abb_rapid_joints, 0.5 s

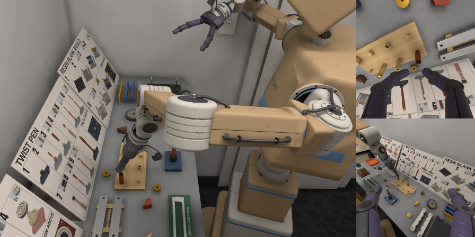R joints 82 57 -41 137 -66 -3 -152, 401 -138 382, 55 70 -45, 80 -60 4, 126, tips 0 -74 146, 0 74 147. L joints 103 31 -119 96 -56 -10 59, 502 243 96, 36 -4 -93, 9 100 0, 24, tips 0 21 146, 0 -20 146. Torso joints 581. Base. Camera 231 809 784, 15 -77 -62, -97 -25 7
T_ROB_R: MoveAbsJ [82.3,57.3,-41.4,137.2,-66.1,-3.0,-151.7], vmax, fine, tool0;
T_ROB_R: g_MoveTo 126.1;
T_ROB_R: Set_thumb [0.0,-74.4,146.1];
T_ROB_R: Set_index [0.0,73.6,146.7];
T_ROB_L: MoveAbsJ [102.8,30.6,-118.5,95.5,-55.6,-10.0,58.9], vmax, fine, tool0;
T_ROB_L: g_MoveTo 24.3;
T_ROB_L: Set_thumb [0.0,20.9,146.1];
T_ROB_L: Set_index [0.0,-20.0,146.4];
Set_torso [580.9];
Set_base [0.0,0.0,0.0];

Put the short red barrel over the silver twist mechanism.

T_ROB_R: MoveAbsJ [82.9,57.2,-41.3,136.9,-66.5,-2.5,-151.3], vmax, fine, tool0;
T_ROB_L: MoveAbsJ [101.9,29.6,-121.5,93.4,-52.4,-10.7,59.2], vmax, fine, tool0;
T_ROB_L: g_MoveTo 24.2;
T_ROB_L: Set_thumb [0.0,20.1,146.0];
T_ROB_L: Set_index [0.0,-19.4,146.2];
Set_torso [577.8];
